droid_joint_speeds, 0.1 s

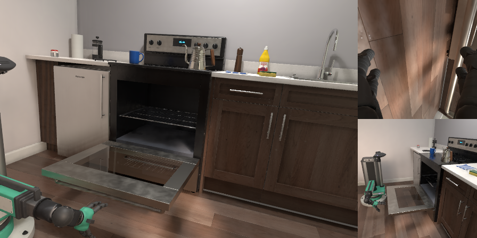R joints 3 4 34 52 -92 -91, 568 169 200, 0 78 -62, 0 62 78, 126, tips 18 -74 146, 18 74 147, -18 74 147, -18 -74 147. Torso joints 23. Camera 1174 -612 951, -29 93 -24, 95 31 8

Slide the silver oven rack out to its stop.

[0.00, -0.001, 0.000, 0.02, 0.00, 0.00, 0.00, 0.000, 0.000, 0.000, 0.000, 0.000, 0.000, 0.000, 0.000, 0.000, 0.000, 0.000, 0.000, 0.041]
